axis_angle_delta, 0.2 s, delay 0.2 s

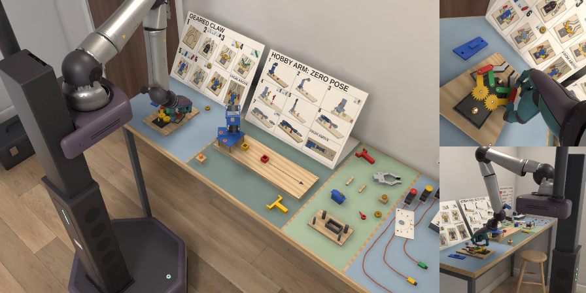R 426 32 26, 0 0 -100, 98 21 0, 23, tips 17 21 106, 17 73 108, 6 45 66, -10 41 59, -22 40 54. Base. Camera -442 -1038 1248, 50 49 -72, 68 -74 -3

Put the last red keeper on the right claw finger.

position: 0.0 0.0 0.0; gripper: 2.6; thumb: -0.1 -0.3 0.0; index: -0.1 0.3 0.0; middle: 0.0 0.0 0.0; ring: 0.0 0.0 0.0; little: 0.0 0.0 0.0
